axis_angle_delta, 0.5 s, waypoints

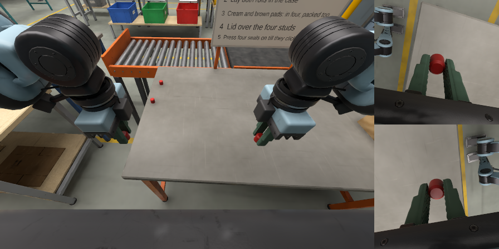R 379 -190 184, -3 0 -100, -100 1 3, 21. L 384 163 186, 0 0 -100, 100 0 0, 21. Base. Head 0 53. Camera 196 -1 480, 60 0 -80, 0 -100 0

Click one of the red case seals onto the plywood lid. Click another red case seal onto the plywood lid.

right position: 0.0 0.1 0.0; gripper: 0.0
left position: 0.0 0.1 0.0; gripper: 0.0
base: -0.3 -7.3 -0.1
